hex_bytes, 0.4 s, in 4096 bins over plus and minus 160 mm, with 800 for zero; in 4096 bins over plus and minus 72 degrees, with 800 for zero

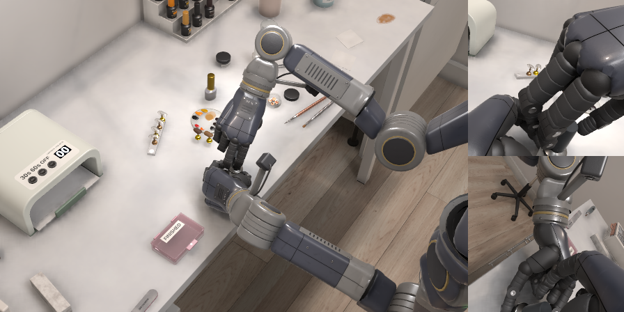R 50 980 857, -17 98 4, -34 -2 -94, 30, tips 15 24 124, 24 69 126, 6 69 125, -10 40 66, -22 39 60. L 46 1031 853, 29 59 75, 93 0 -36, 25, tips 16 -26 124, 24 -65 125, 7 -66 125, -10 -43 56, -22 -42 51. Camera 1052, 3 75 66, 100 -4 0

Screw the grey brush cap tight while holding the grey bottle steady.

7F980181881F90E866AF1800800800800800800800800800800800800800800800800800800800800800E4F800800800800800800800800800800800800800800800
